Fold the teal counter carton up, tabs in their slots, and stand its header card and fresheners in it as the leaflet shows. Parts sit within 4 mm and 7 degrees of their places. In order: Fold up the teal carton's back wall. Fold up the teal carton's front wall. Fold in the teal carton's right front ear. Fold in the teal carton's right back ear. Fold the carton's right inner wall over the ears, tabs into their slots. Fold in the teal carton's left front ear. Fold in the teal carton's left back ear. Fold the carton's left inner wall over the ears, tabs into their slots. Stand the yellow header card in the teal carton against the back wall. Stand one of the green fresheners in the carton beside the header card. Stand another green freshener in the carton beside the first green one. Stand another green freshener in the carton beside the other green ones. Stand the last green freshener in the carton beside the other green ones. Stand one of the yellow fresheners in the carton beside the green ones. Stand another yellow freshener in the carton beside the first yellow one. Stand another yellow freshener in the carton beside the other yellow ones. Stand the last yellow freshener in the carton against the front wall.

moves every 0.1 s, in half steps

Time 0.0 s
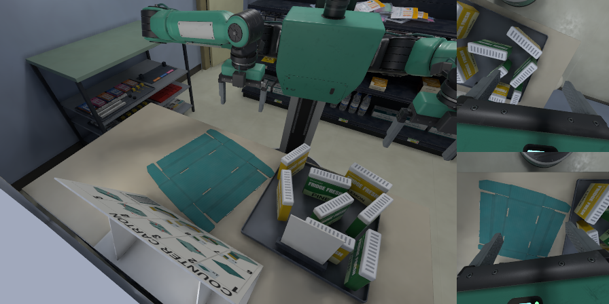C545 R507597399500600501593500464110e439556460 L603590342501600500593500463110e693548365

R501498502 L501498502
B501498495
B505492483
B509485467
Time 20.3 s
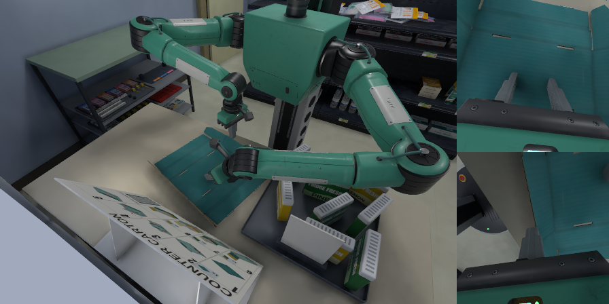C545 R500645417500600501427501431000e425565465 L484651379454575548573501569053e598592333

R464506466
R474498475
R478498482
R481504485
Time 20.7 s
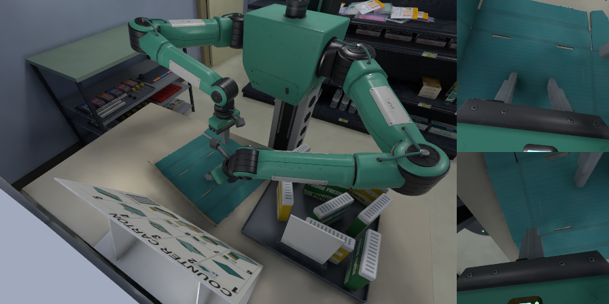C545 R493646410500600500427500432000e424567466 L484651379454575548573500568053e598592333

R484506488
hold
R497500500
hold
hold
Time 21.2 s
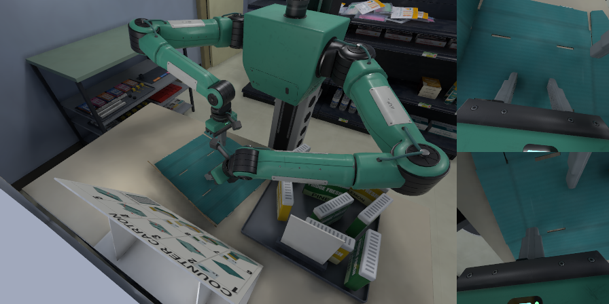C545 R491647408500600500427500432000e424567467 L484651379454575548573500568053e598592333

hold
hold
R515472514
R533450532
R554464551e510470493
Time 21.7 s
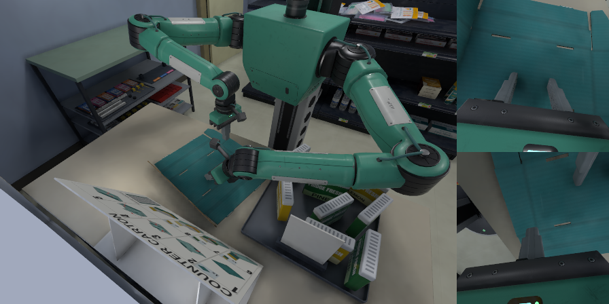C545 R496640413500600500427500432000e424564467 L484651379454575548573500568053e598592333

R565490562e514484483
R557510554e511502480
R539520540e509510481
R520514522
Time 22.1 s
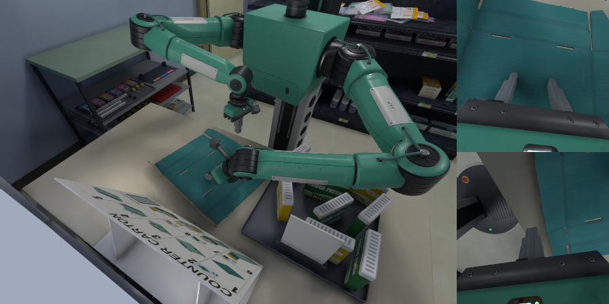C545 R507643423500600500427500432000e427562463 L484651379454575548573500568053e598592333

hold
R499500501
hold
R497504500
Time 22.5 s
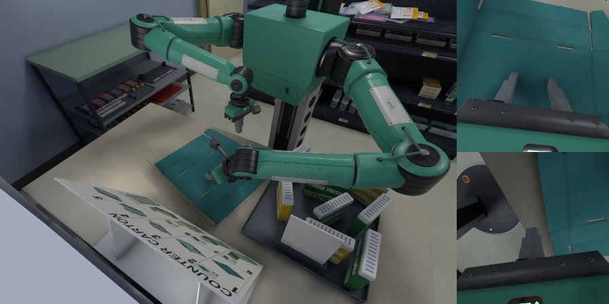C545 R507643423500600500427500432000e427563462 L484651379454575548573500568053e598592333

R490530493500498500500 L503516506
R483556486500496500500 L506518505
R486554489
R491538495
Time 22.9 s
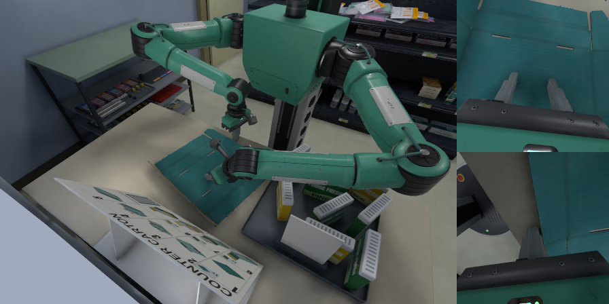C545 R505653421500600500428500430000e427569462 L484651379454574548573501568053e598592333

R497520497
R499510499
R493512493
R487510488
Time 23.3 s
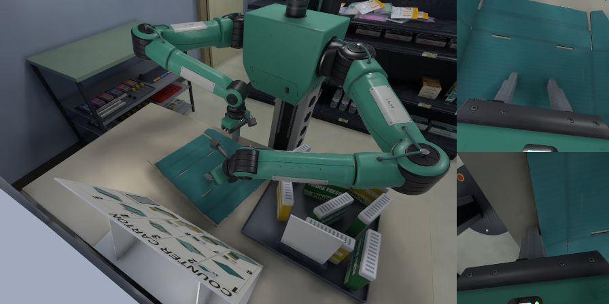C545 R504653421500600501428501430000e426570462 L484651379454574548573501568053e598593333

R485508486
R488502489
R488494489
R488486489
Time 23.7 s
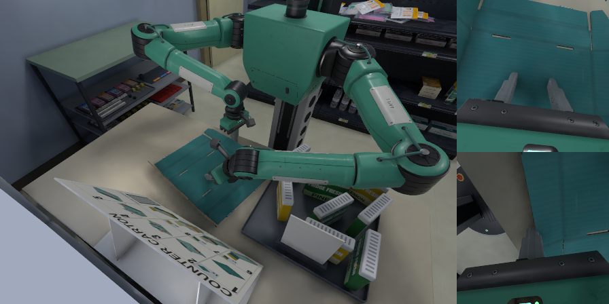C545 R503653420501600501429501430000e426570463 L484651379454574548573501569053e598593333

R488476489
R485472486
R484472485
R483476484
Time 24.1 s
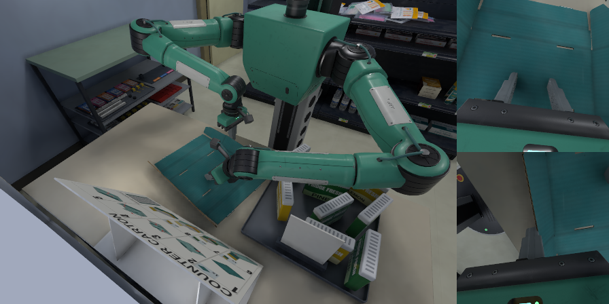C545 R501647417500600501428501430000e425567464 L484651379454574548573501569053e598593333

R478484479
R474492475e495494509
R469498471e496494507
R467500468
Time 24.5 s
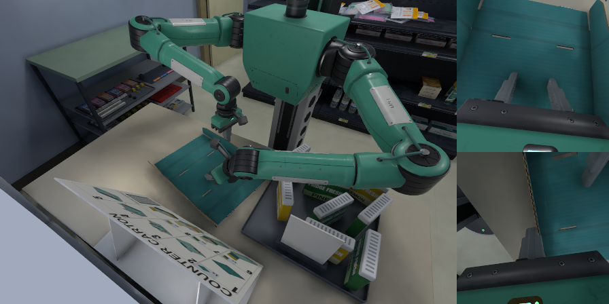C545 R495646412500600500428500430000e424565466 L484651379454574548573501569053e598593333

R471500473
R477502478
R480502481
R483504484
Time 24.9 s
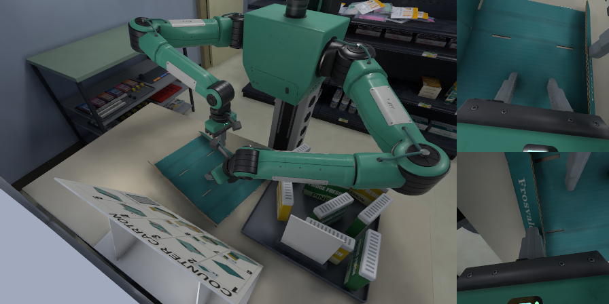C545 R491647407501600501428501430000e424566466 L484651378454574548573501569053e599593333

R487502488
hold
hold
hold
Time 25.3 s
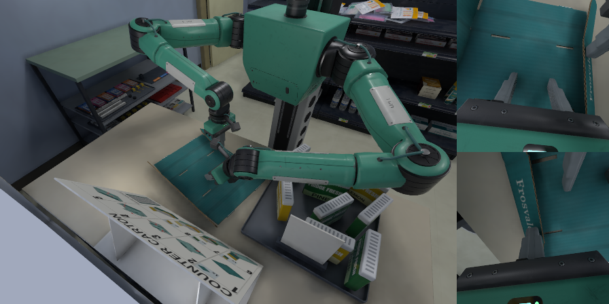C545 R490647407501600501428501430000e424567466 L484651378454574548573501569054e599593333

hold
hold
hold
hold
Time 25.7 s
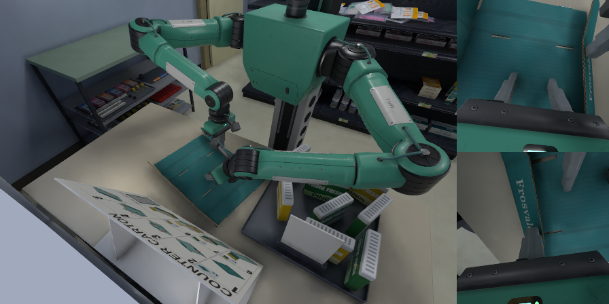C545 R490647407501600501428501430000e424567466 L484651378454574548573501569054e599593333

hold
hold
hold
hold
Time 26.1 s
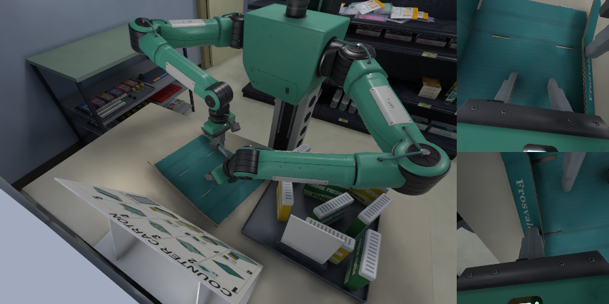C545 R490647407501600501428501430000e424567466 L484651378454574548573501569054e599593333

hold
hold
hold
hold
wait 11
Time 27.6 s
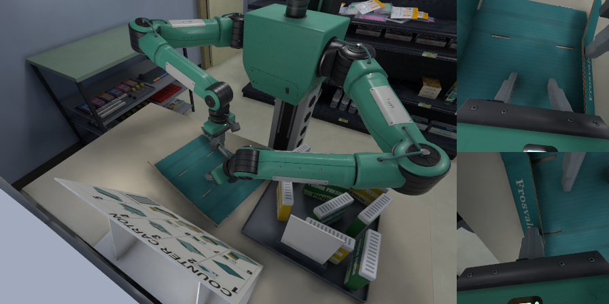C545 R490647407501600501428501430000e424567466 L484651378454574548573501569054e599593333

R504474507
R515452522497500500500
R516454548487500490500
R508470571477500478500
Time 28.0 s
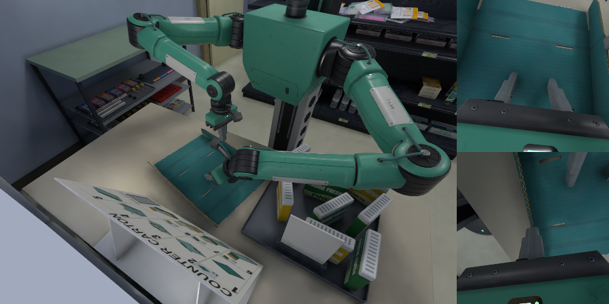C545 R492640412503600497428500430000e421564472 L484651378454574548573500569054e598592333

R495496586469500471500
R490524587468500470500e445558657
R479546549478500479500e467558617
R466556504493498490500e489544553
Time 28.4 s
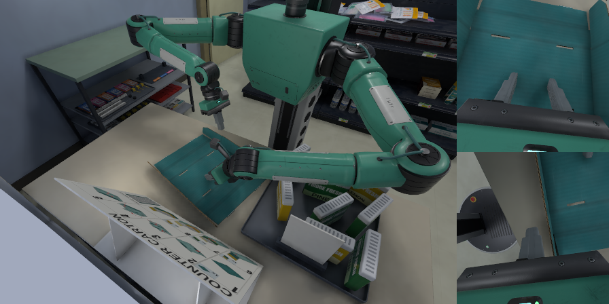C545 R490644427523594476428499430000e410574501 L484651378454575548573501569054e599593333

R455538472
R451512459500500500500
R462500447
R476500436
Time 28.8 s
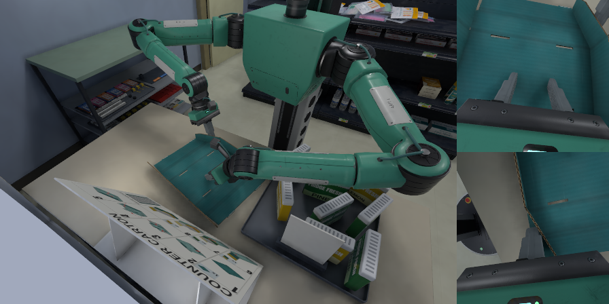C545 R481649420524594476429500430000e410577503 L484651378454575548573501569053e599592333

R501500426
R524500434e518496426
R542498452
R551498469
